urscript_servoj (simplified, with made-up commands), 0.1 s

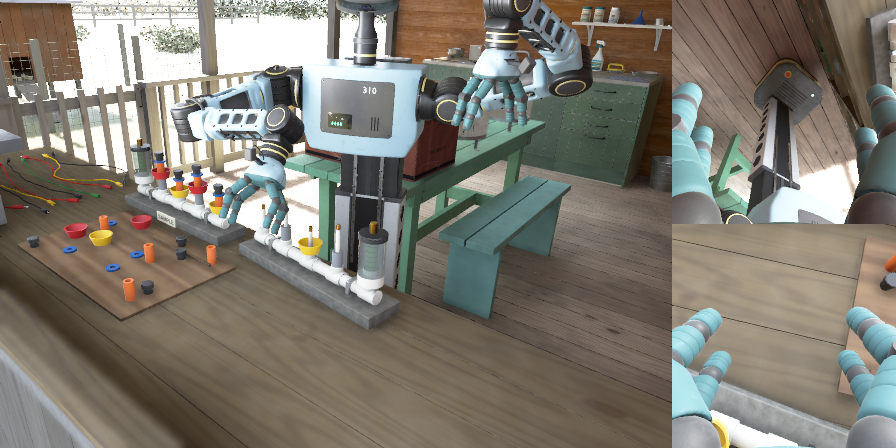R joints 75 34 -78 113 -141 93 -9, 544 -98 1046, 64 -9 -76, -14 -99 0, 88, tips 18 -52 131, 19 52 131, -19 52 131, -19 -52 131. L joints 160 72 -123 110 -59 115 -11, 349 340 1254, 0 0 -100, 64 -77 0, 112, tips 19 66 131, 19 -66 131, -19 -66 131, -19 66 131. Torso joints 749. Base. Camera 1413 355 1465, -88 -27 -40, -31 95 3
right: servoj([1.3047, 0.5983, -1.3646, 1.9766, -2.4537, 1.6147, -0.1548])
right: rq_move(55)
right: set_thumb([0.018, -0.052, 0.131])
right: set_index([0.019, 0.052, 0.131])
right: set_middle([-0.019, 0.052, 0.131])
right: set_ring([-0.019, -0.052, 0.131])
left: servoj([2.7952, 1.2577, -2.1544, 1.9223, -1.0338, 2.0073, -0.1950])
left: rq_move(0)
left: set_thumb([0.019, 0.066, 0.131])
left: set_index([0.019, -0.066, 0.131])
left: set_middle([-0.019, -0.066, 0.131])
left: set_ring([-0.019, 0.066, 0.131])
set_torso([0.749])
set_base([0.000, 0.000, 0.0000])

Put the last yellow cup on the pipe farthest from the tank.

right: servoj([1.2911, 0.6511, -1.3544, 1.8629, -2.4846, 1.6741, -0.0478])
right: rq_move(56)
right: set_thumb([0.018, -0.053, 0.130])
set_base([0.000, 0.000, 0.0001])
